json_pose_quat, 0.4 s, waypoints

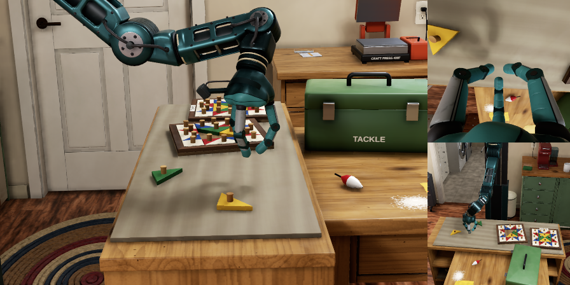R 560 -131 982, 0 1 -100, 43 90 0, 21, tips 0 -19 153, 16 9 152, -16 9 152. Base. Camera 524 -1511 1407, -3 96 -29, 100 2 -3
{"arm": {"position": [0.560, -0.131, 0.982], "rotation": [0.002, -0.220, -0.975, -0.003], "gripper": 0.021, "thumb": [0.000, -0.019, 0.153], "index": [0.016, 0.009, 0.152], "middle": [-0.016, 0.009, 0.152]}, "base": [0.000, 0.000, 0.000]}

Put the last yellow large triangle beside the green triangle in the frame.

{"arm": {"position": [0.518, -0.268, 0.975], "rotation": [-0.001, -0.410, -0.912, 0.001]}}
